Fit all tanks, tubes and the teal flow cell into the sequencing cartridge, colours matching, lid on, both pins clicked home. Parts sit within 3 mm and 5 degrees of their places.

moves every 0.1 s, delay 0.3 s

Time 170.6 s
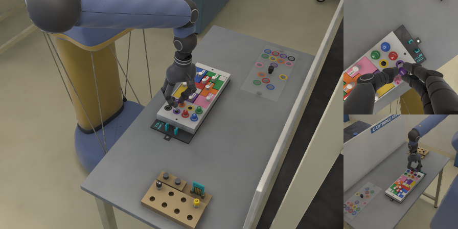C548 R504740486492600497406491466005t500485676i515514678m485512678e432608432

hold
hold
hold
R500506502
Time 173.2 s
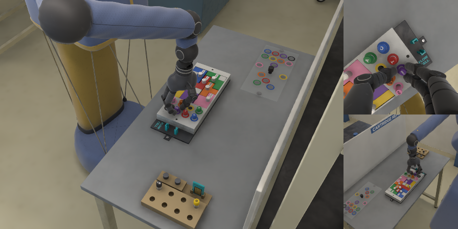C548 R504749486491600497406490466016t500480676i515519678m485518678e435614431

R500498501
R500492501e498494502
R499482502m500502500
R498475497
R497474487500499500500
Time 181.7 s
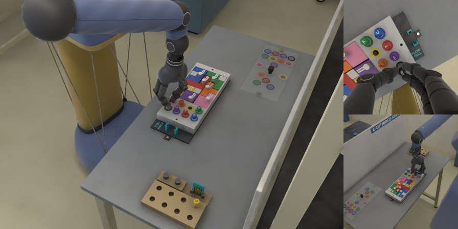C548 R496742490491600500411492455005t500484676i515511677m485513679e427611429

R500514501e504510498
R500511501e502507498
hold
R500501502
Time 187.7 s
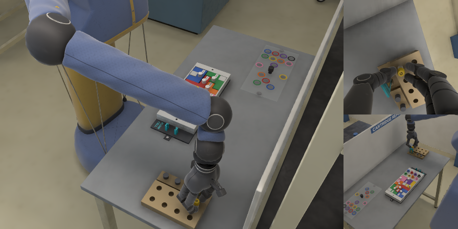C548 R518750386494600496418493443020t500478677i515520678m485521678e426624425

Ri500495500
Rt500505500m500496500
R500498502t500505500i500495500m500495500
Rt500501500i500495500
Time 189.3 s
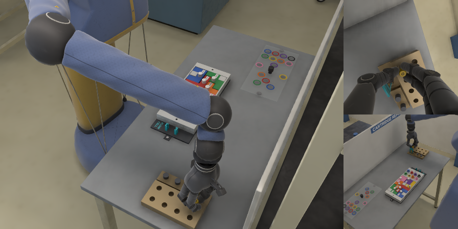C548 R518749386494600496418493443004t500486676i515508677m485517678e426623425

R500464503
R500468507500499501500
R500474522500497501500
R499481539500495500500i500499500
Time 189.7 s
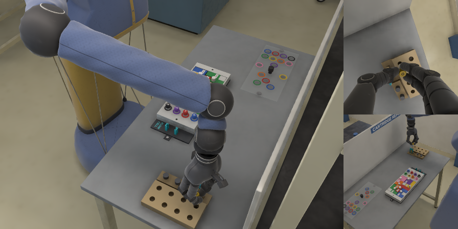C548 R518735386495600496418494443004t500486676i515507676m485517678e424616427

R499487552500493500500
R499492560500492500500t500509496i500498499m500490496e493491502
R499496566501491501500t500510496i500497499m500489496e497493502
R499499570501490501500t500511495i500496498e499494502
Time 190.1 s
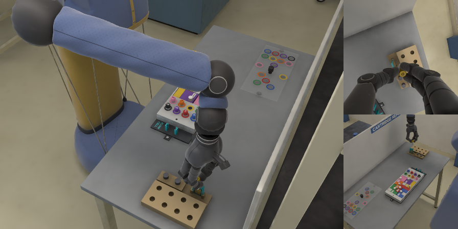C548 R518726397495600495421493439004t500486676i515508677m485517678e419610428

R500499571501490500500m500488496e502495502
R500499572501490500500i500496499e506496503
R499499572501490500500e510497504
R499500572501490501500e514498504
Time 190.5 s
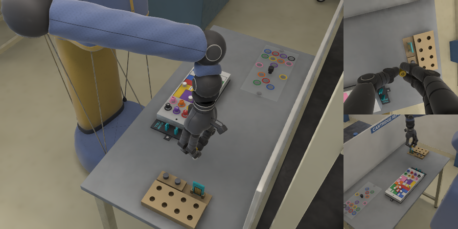C548 R517725425495600494430493429003t500486676i515507677m485517678e418606429

R499500571501490501500e518496506
R500501570501490500500e521496507
R500502567502490500500e523497508
R499504561502491501500
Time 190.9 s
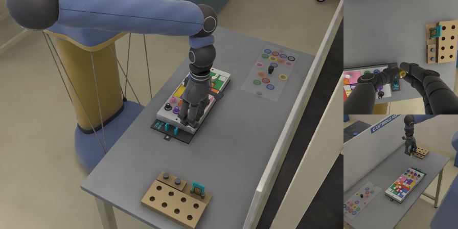C548 R517725455496600493442492419003t500486676i515507677m485517678e424603432

R500509551501493501500
R500514541501495500500
R500520525501497500500t500508497i500499500
R500523511t500507497i500501500m500489496
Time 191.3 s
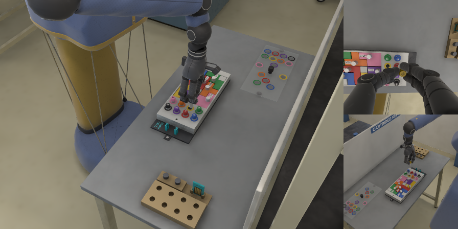C548 R517726479497600493452492412003t500486676i515507677m485517678e432601435

R499522503m500490496
R500515501
R500507502
R500501502
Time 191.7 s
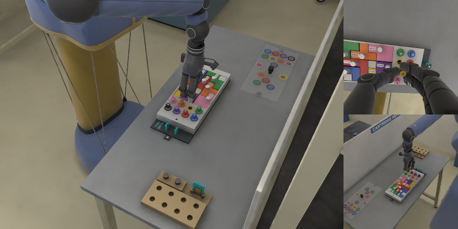C548 R517734490497600493457492410003t500486676i515507677m485517678e441605437

hold
hold
hold
hold
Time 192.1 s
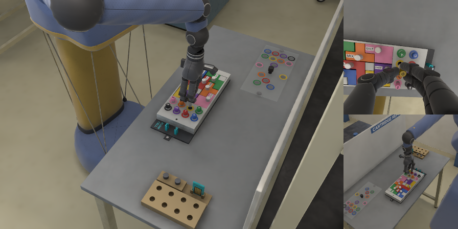C548 R517739491497600493457493410004t500486676i515507677m485517678e442609436

hold
R501501502499500501500
R503504503498500502500e513499506
R503506503497500502500
R503506503498500502500
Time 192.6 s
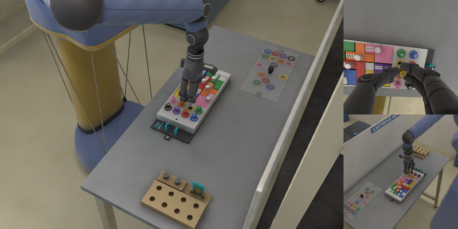C548 R517739490497600493457493410004t500486676i515507677m485517678e443609436

R501506502499500501500
R500506501
R499504501i500501501m500489496
hold
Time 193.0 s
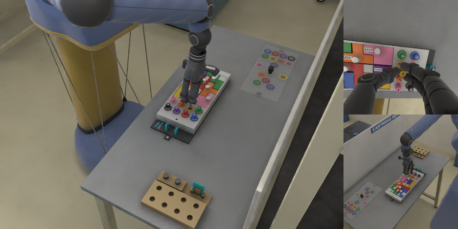C548 R518742491494599491457489410004t500486676i515507677m485517678e448609438

hold
hold
R500506502
R500513502
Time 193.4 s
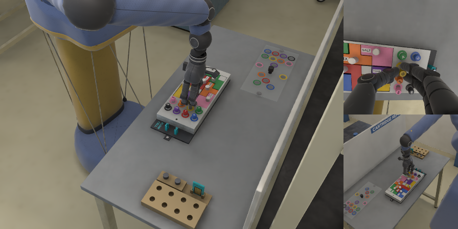C548 R518743491494599490457489410004t500486676i515508677m485517678e448610438

R500514501
R500510501
R499505502
hold
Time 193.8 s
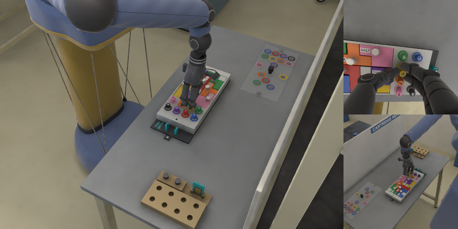C548 R518747491494599490457489410004t500486676i515508677m485517678e450613438

Ri500499500m500488495
R500501501t500508497m500487495
Rt500507498m500489496
R500500501t500502499m500496499
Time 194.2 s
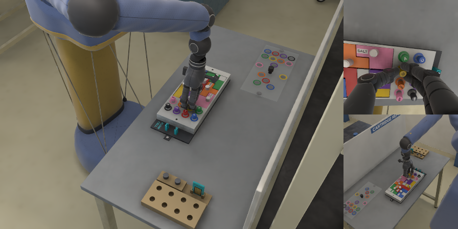C548 R518749491494599490457489410003t500486676i515508677m485517678e450614438

Rt500499500i500501500m500501500
Rt500498500i500503500m500502500
Rt500496500i500504500m500503500
Rt500495500i500505500m500503499
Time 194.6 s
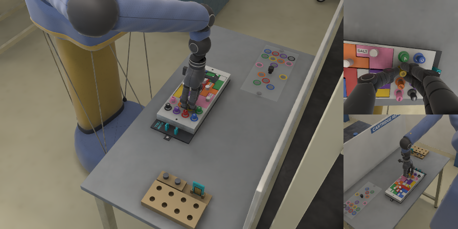C548 R518749491494599490457489410004t500486676i515508678m485518678e450614438

Rt500490501i500514500m500505499
Rt500489502i500515501m500505500
Rt500488502i500510501m500502500
Rt500490502i500503500m500498500
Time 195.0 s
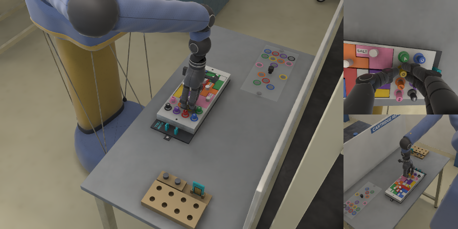C548 R518749491494599490457489410011t500484675i515513677m485522678e450614438

Rt500491502i500499500
Rt500495502m500497500
R500499501
R500498502
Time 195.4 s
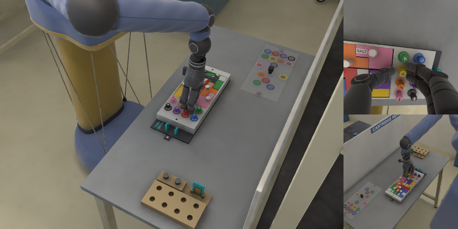C548 R518749491494599490457489410026t500475676i515523678m485523678e450614438

R500497502t500497502
R500487502t500498501
R500476501t500499501
R499469498500503500500t500503499e489481503
R500468494499508500500t500504499
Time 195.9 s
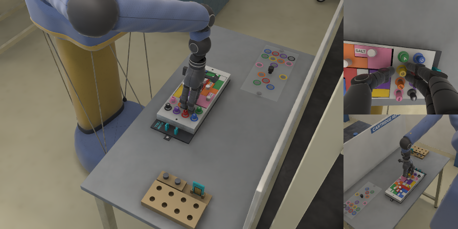C548 R518748491494599490457489410026t500473677i515522678m485522678e450613438

R500475485500516498500t500504499
R500485476500524497500
R500493469500530497500e478496493
R501496468500532497500e481490497
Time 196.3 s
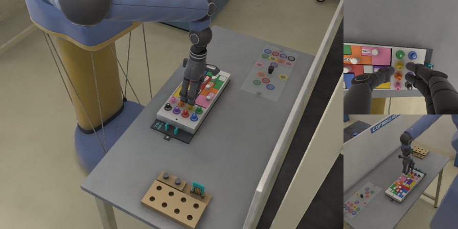C548 R518736489494599490450489414024t500475677i515522678m485522678e443605438

R501496469499533497500e480498493
R500497468499534497500e479508489
R500499467500534497500e479512488
R500499466500534497500
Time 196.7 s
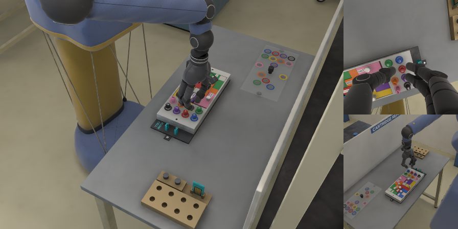C548 R518734477495600493421492440022t500477677i515522678m485522678e436603436

R500499467500533497500
R500499467500533497500
R500498467500534498500e485512492
R501498467500534498500e486510493
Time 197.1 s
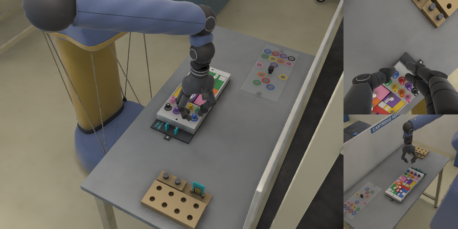C548 R518733460497600496400496493022t500477677i515522678m485522678e425608430

R501498468500534498500e488512493
R500499467500534498500e488513493
R500499467501534499500e490513494
R500498467501534499500e491513494
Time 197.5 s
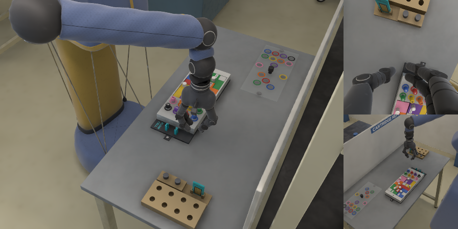C548 R518733447498600498407499536022t500477677i515522678m485522678e420612427

R501498467501534499500e493512495
R500499468501534499500
R500499467501534499500
R500498467501533500500e500499500
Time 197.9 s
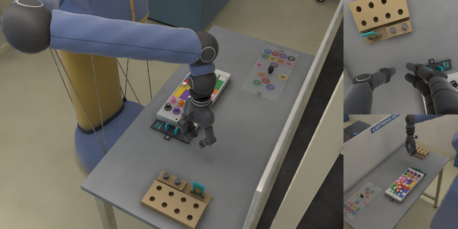C548 R519733432500600501437499578022t500477677i515522678m485522678e415616425

R500498468501533500500e502497501
R501498469501533500500e502505499
R500501470502531500500e502513497
R500502472502528500500e503513497
